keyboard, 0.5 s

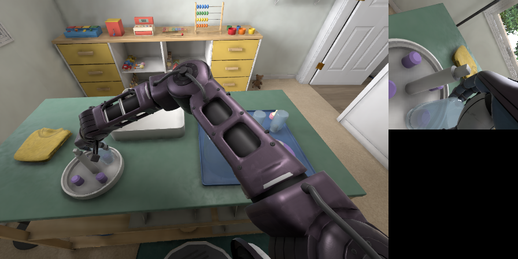R -340 444 322, 1 95 31, -100 0 5, 43, tips 12 10 104, 18 65 105, 3 67 106, -11 62 102, -24 61 92. Base. Head -24 47. Camera 548, 0 73 68, 100 0 0

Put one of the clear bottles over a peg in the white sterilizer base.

> z14 thumb 0 -26 3 index 1 19 2 middle 0 17 2 ring 0 14 0 little 0 12 0
